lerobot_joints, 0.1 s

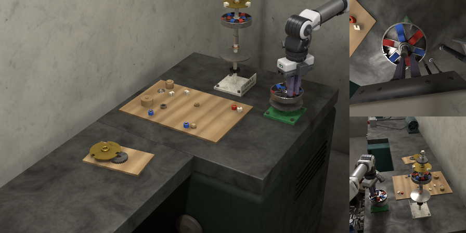R joints 82 107 -81 138 -72 84 103, 548 -58 961, 0 -1 -100, -73 -68 1, 13. Torso joints 624. Base. Camera 464 1569 1856, 25 -82 -52, -96 -27 -3
{"j1.pos": 82.2, "j2.pos": 106.8, "j3.pos": -80.6, "j4.pos": 137.9, "j5.pos": -72.0, "j6.pos": 84.2, "j7.pos": 103.3, "grip.pos": 12, "t1.pos": 623.5, "forward.pos": 0.0, "left.pos": 0.0, "turn_left.pos": 0.0}

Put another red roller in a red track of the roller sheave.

{"j1.pos": 82.1, "j2.pos": 106.6, "j3.pos": -81.2, "j4.pos": 138.1, "j5.pos": -72.6, "j6.pos": 83.9, "j7.pos": 103.4, "grip.pos": 10, "t1.pos": 623.5, "forward.pos": 0.0, "left.pos": 0.0, "turn_left.pos": 0.0}
